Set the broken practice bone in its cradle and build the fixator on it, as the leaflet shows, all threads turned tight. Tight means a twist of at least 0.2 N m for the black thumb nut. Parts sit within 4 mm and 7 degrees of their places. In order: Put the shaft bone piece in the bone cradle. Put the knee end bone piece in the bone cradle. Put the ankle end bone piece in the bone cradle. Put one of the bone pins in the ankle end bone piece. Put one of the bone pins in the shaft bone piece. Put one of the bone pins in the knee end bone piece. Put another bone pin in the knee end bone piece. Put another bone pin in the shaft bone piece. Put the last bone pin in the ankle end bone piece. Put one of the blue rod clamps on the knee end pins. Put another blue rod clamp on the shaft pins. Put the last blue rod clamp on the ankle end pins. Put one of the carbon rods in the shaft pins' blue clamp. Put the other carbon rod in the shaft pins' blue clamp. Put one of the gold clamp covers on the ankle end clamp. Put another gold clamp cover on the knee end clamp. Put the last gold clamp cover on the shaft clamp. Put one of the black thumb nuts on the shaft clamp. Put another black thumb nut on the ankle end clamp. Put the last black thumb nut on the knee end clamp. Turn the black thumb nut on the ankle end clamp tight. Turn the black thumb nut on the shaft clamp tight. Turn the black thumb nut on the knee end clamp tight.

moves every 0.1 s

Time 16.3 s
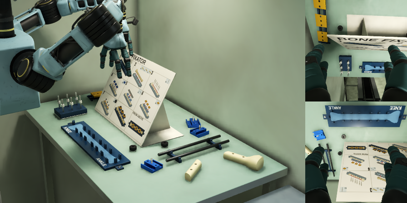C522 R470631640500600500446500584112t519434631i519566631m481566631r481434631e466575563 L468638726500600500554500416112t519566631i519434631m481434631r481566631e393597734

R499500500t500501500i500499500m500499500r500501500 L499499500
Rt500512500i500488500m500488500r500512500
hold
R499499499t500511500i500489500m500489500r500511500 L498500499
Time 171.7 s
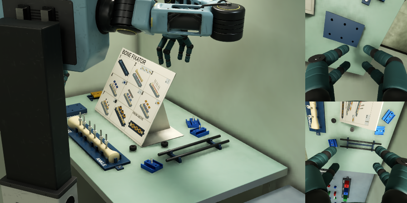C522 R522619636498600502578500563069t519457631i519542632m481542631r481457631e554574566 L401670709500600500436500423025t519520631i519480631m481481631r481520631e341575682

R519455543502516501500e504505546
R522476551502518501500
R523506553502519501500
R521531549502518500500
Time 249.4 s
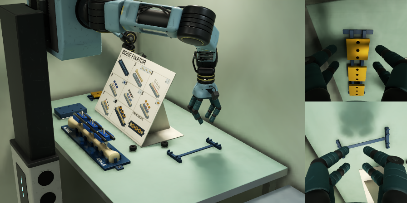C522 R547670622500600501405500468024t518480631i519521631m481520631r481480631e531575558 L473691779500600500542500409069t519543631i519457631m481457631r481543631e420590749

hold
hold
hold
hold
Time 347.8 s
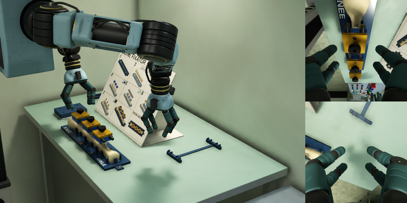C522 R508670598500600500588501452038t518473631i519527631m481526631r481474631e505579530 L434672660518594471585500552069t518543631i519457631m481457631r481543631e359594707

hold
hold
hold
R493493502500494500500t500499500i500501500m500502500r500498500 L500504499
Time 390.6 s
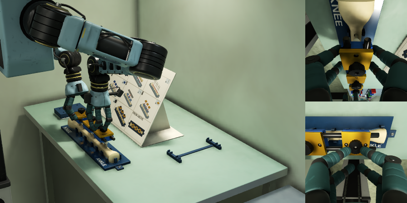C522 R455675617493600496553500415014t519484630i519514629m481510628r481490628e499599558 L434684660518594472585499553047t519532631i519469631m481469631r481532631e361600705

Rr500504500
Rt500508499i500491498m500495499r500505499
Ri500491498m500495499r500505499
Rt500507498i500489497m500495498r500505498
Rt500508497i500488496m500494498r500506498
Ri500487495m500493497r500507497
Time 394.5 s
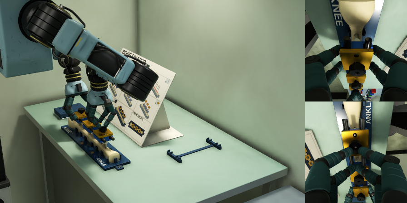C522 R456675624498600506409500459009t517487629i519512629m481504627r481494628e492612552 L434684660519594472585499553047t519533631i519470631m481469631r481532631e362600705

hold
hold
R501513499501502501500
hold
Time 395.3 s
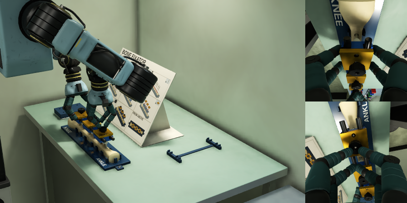C522 R457676624498600506404500472008t517487629i519512629m481504627r481494628e492613552 L434684660518594472585499553047t519533631i519470631m481469631r481532631e362600705

R506513500502531501500
R504513499502520500500
hold
hold
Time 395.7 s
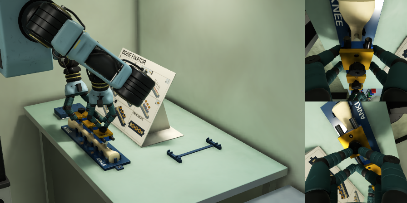C522 R458675624500600507400500493008t516487629i519511629m481504627r481494628e490615551 L434684660519594472585499553047t519533631i519470631m481469631r481532631e362600705

hold
hold
R504513499501518501500
R506513498502532500500
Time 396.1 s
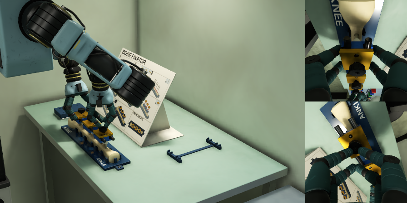C522 R458676624500600507400500501008t516487629i519511629m481504627r481494628e490616551 L434684660519594472585499553047t519533631i519470631m481469631r481532631e362600705

R506513498502531500500
hold
R503513498501509500500
R502513498501504500500
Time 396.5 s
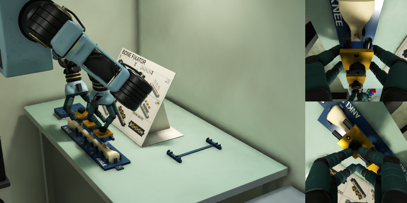C522 R459676624502600507402500522008t516487629i519511629m481504627r481494628e488618550 L434684660519594472585499553047t519533631i519470631m481469631r481532631e362600705

hold
hold
R504513497502519500500
R506513495502533499500
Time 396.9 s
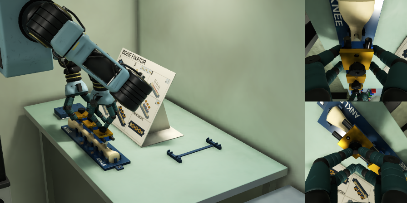C522 R460675624502600507405500530008t516487629i519511629m481504627r481494628e488618550 L434684660519594472585499553047t519533631i519470631m481469631r481532631e362600705

R506513495501532499500
R504513496501520499500
Lt500489498i500514497m500516496
hold
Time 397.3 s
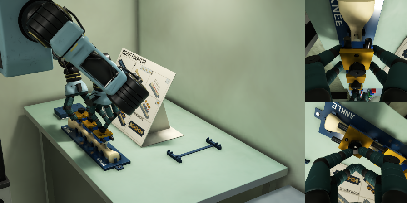C522 R461675624504600506413500549008t516487629i519511629m481504627r481494628e486620549 L434684660519594471585499553047t519533631i519470631m481469631r481532631e362600705

hold
R502510497 L500500499
R502506497 L499500498
R502503497
R501501497
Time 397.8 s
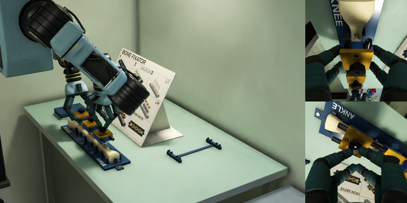C522 R461675623504600506413500550008t516487629i519511629m481504627r481494628e486620548 L434684660518594471585499553047t519533631i519470631m481469631r481532631e361600705

R501500497
L498499498
hold
hold
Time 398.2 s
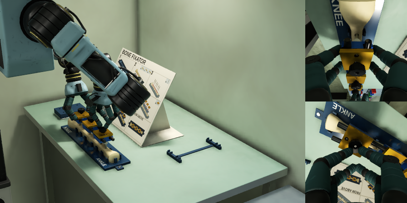C522 R461675623504600507413500550008t517487629i519511629m481504627r481494628e486620548 L433684659518594472585499553047t519533631i519470631m481469631r481532631e361599705

R500501498
hold
Rt501520491i500471483m500479486r500522486 Lt500494500i500507499m500508499r500492499
R500500498t501506497i500488494m500496496r500505496 Lt500501500i500501500m500501500r500501500
Rt501489501i500510501m500517503r500484503 Lt500502500i500498500m500498500r500502500
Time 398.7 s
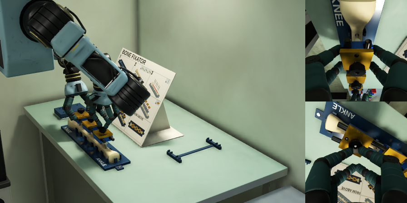C522 R461675623504600507414500550008t517487630i519512629m481505628r481494628e486620547 L433684659518594471585499553048t519534631i519469631m481469631r481533631e361599705

Rt501483502i500519502m500525504r500476504 Lt500504500i500496500m500496500r500504500
Rt501480502i500522502 Lt500508500i500489500m500490500r500508500
Rt501489501i500515501
R500499499t501497500i500506500r500493500 Lt500504500i500493500r500505500
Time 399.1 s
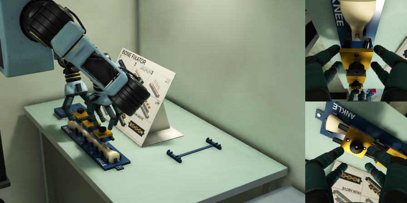C522 R461675623504600507414500551044t518469631i519529631m481527631r481473631e486620547 L433684659518594472585499553063t519541631i519462631m481462631r481539631e361599705

R500498499i500501500m500503500 L500499499m500497500
R500494499 L500495499t500499500m500499500
R499489499 L500490499
R499483499e506494503 L500484498
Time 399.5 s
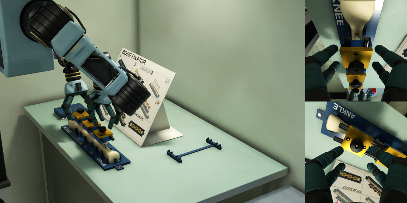C522 R461674623504600507414500551045t519470631i519531631m481530631r481470631e486620548 L433683659518594472585499553066t519541631i519459631m481459631r481541631e361599705

R499478499 L499479498
R500477499 L499477499
R500478499 L499478499
R500484499 L500483499
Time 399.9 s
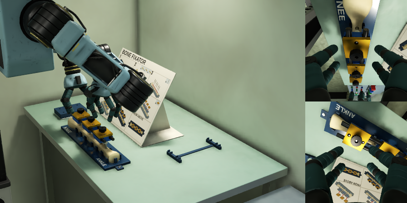C522 R461666623505600507414500551045t519470631i519531631m481530631r481470631e488618549 L433676659518594472585499553066t519541631i519459631m481459631r481541631e359595706

hold
R499496498 L500496499
hold
hold
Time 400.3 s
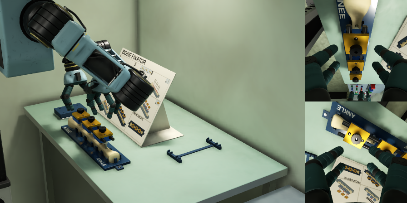C522 R461664623504600507414500551045t519470631i519531631m481530631r481470631e489617549 L433673659518594472585499553066t519541631i519459631m481459631r481541631e359594706

R500500499
Rt500494500i500506500m500506500r500494500
R499500498503495499500t500487500i500513500m500513500r500487500
R499500497505489498500i500512500
R499500494509482496500
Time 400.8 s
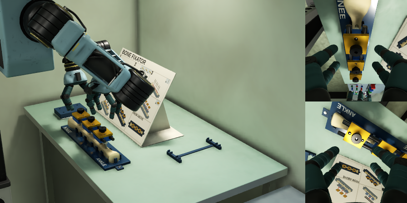C522 R461664623505599509412500547064t519460631i519540631m481539632r481461631e489617548 L433673660518594472585499553066t519541631i519459631m481459631r481541631e359594706

R498499493511476496500
R498499492514472496500
R498500492515469497500
R499500492516468498500
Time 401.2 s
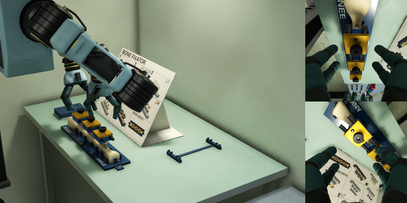C522 R461664621504597525402499519070t519457631i519543631m481543631r481457631e492614539 L433673659518594471585499553066t519541631i519459631m481459631r481541631e359594706

R499500492516467499500
R499500492517467501500
R499502492517467502500e505477463
R499507492516469504500
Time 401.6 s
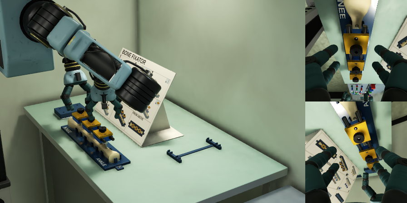C522 R460664619491590542402500480070t519457631i519543631m481543631r481457631e493608525 L433673659518594471585499553066t519541631i519459631m481459631r481541631e359594706

R499513493514471505500
R500519494512475505500
R500520496509481504500
R501515498506488503500
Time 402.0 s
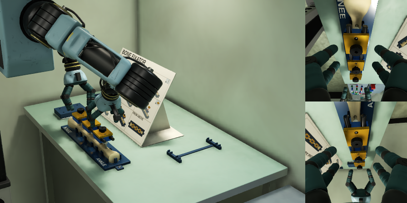C522 R460669618473583549412500452070t519457631i519543631m481543631r481457631e494604519 L433673659518594472585499553066t519541631i519459631m481459631r481541631e359594706

hold
R499502499
hold
hold
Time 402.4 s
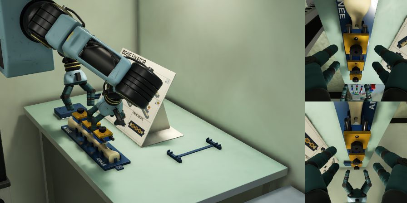C522 R460671618469581550415500447070t519457631i519543631m481543631r481457631e494604519 L433673659518594472585499553066t519541631i519459631m481459631r481541631e359594706

hold
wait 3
R499504500 L505492492502496501500t500488500i500512500m500512500r500488500e509503501
R498508500 L511486483504491503500e518511500
R498511500 L520482471507483505500t500489500i500511500m500512500r500488500e534524497
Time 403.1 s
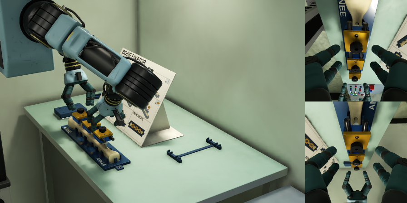C522 R459672618469581550415500447070t519457631i519543631m481543631r481457631e494604520 L435671657518595474583500556051t519533631i519466631m481466631r481534631e361595707

R499512499501500499500 L527484463509476508500t500494498i500510498m500510498r500490498
R500516498 L532489457510472510500t500498500i500503500m500503500r500497500
R500519498 L534495455510471511500t500491498i500512497m500512497r500488497
R499519499500500500500 L529503460509474510500t500500501i500499501m500499501r500501501
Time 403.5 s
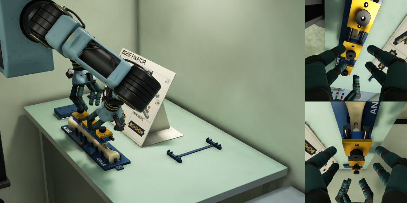C522 R459677618469581550415501447070t519457631i519543631m481543631r481457631e493606520 L444668645513598488564501577036t519527631i519474631m481474630r481526630e380609701

R499517499 L523509468507479508500
R499513500 L513508480i500495501
R498510500 L505505490501494502500t500502500
R498506500 L500501497500498500500
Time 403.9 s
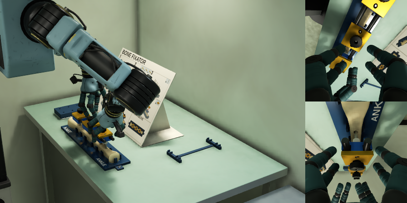C522 R459682618469581550415500447070t519457631i519543631m481543631r481457631e492608521 L451670637507600497548500588039t519527631i519473631m481473631r481527631e393617693

hold
hold
hold
hold
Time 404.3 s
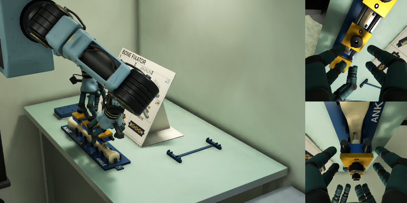C522 R459683618469581550415500447070t519457631i519543631m481543631r481457631e492609521 L450670637507600496548500588039t519528631i519472631m481473631r481527631e393617693

hold
L499500500
L498500501
hold
hold
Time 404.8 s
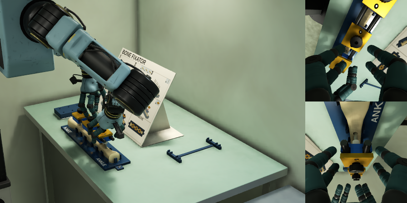C522 R459683618469581550415500447070t519457631i519543631m481543631r481457631e492609521 L450670637507600496548500588039t519528631i519472631m481473631r481528631e392617693

hold
hold
Rt500512500i500488500m500489500r500512500 L499504500
L498508500
Rt500511500m500489500r500511500 L498512500
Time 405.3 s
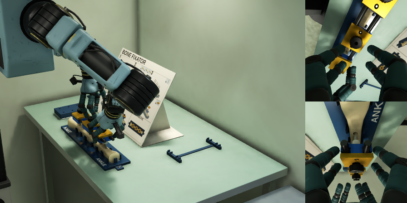C522 R459683618469581550415500447055t519465631i519536631m481537632r481464631e492609521 L450671637507600496548500588039t519528631i519472631m481473631r481528631e392617693

Rt500506499i500490499m500490499r500510499 L498513500
Rt500514497i500478495m500478495r500521495 L499512500
Rt500518495i500472492m500474492r500527492 L499510499
Rt500515496i500476493m500479494r500522494 L499507499
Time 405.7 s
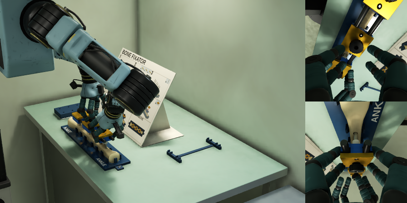C522 R459683618469581550415500447046t519469631i519532631m481529631r481471631e492609521 L450675637507600496548500588039t519528631i519472631m481473631r481528631e391618692

Rt500510498i500481496m500487497r500515497 L499504500
Rt500506499i500486497m500497499r500508498
Rt500504499i500490498m500501500r500504499
Rt500502500i500492499m500503501r500502500
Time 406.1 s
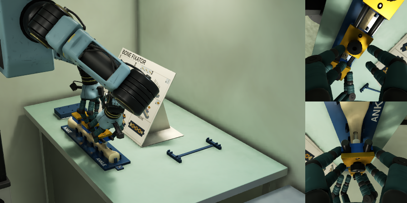C522 R459683618469580551415500447047t519470630i519533631m481527630r481472630e492609521 L450677637507600496548500588039t519528631i519472631m481473631r481528631e391619692

Rt500501500i500494499m500504501r500500501
hold
Rt500502500i500493499r500501500
Rt500503500i500491499m500502501 L498500499
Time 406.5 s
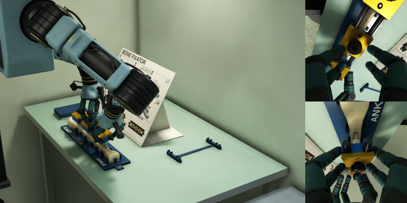C522 R459683618469581550415500447049t519469631i519534631m481528630r481471631e492609521 L450677637507600496548500588039t519528631i519472631m481473631r481528631e391619692

Rr500502499 L497501498
Ri500492499
Rt500502500 L497500498
Rt500501500i500493499m500503501r500501500 L498500499
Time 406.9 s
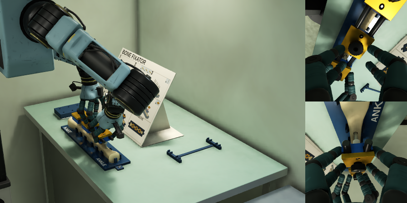C522 R459683618469581550415500447048t519469631i519534631m481528630r481471631e492609521 L449677637507600496548500588039t519528631i519472631m481473631r481528631e391619692

Rr500499500
Ri500494499
hold
Rt500502500i500492499r500502500 Lt500494500i500506500m500505500r500494500
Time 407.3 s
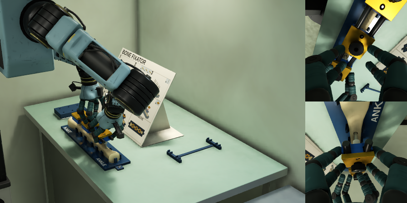C522 R459683618469581550415500447049t519469631i519534631m481528631r481470631e492609521 L449677636507600496548500588039t519528631i519472631m481473631r481528631e391619692

Rt500503499i500490498m500502500r500503499 Lt500489500i500511500r500490500
R500500500499500501500m500501500 Lt500493500i500510500m500505500r500495500
Ri500492499 Lt500495500i500505500m500505500r500494500
R500500501499500501500r500502500 L499499499500502500500t500499500i500499500m500505500
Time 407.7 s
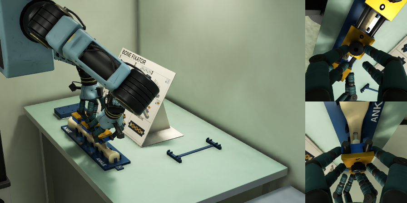C522 R459683618468581550415499447048t518469631i519533631m481528630r481471630e492608522 L449677636507600496548500588023t519520631i519480631m481478631r481521631e391619692

R500500501499500501500t500504500i500489498m500500501r500504500 L498500498500513500500i500502499m500502499r500498499
R500500501499500501500t500505500i500488498m500499501r500505500 L497500496500527500500t500492497i500514495m500511496r500488496
R501500500499500501500m500499500 L495500495500546500500t500485494i500524490m500521491r500479491
R500500500499500501500t500504499i500490498r500504499 L493499494500560500500t500482493i500526489m500523490r500477489
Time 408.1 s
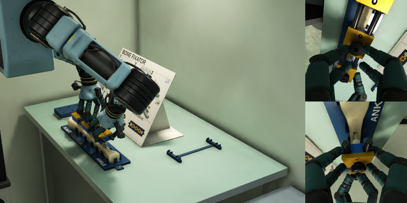C522 R459683618467581549415497447048t518469631i519533631m481528631r481472631e492608522 L449677635506600495568500573020t519518631i519482631m481488628r481510628e392617693

R500500501499500501500t500502499i500492498m500501500r500501499 L491499495500569500500m500516493r500485492
R500500501499500501500t500501500i500494499m500503501r500499500 L489499497500573500500t500486495i500521491m500507497r500493497
R500500500499500501500i500495499 L489499499500574500500t500488496i500519493m500503499r500496499e514480510
R500500500t500503500i500490499m500500501r500503500 L488499501500574500500t500490497i500516494m500501500r500499500e515479509
